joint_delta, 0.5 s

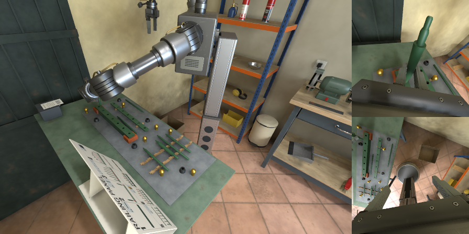R joints 157 17 -125 129 -41 43 -159, 362 -139 506, 0 0 -100, 0 -100 0, 110. L joints 63 45 -94 80 -12 17 63, 629 194 152, 39 -77 -50, -88 -47 4, 19. Torso joints 903. Base. Camera -37 1026 710, 14 -79 -60, -98 -21 6

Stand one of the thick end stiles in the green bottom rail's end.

R500501500501500500500500 L463443517398550552465481 B500500500
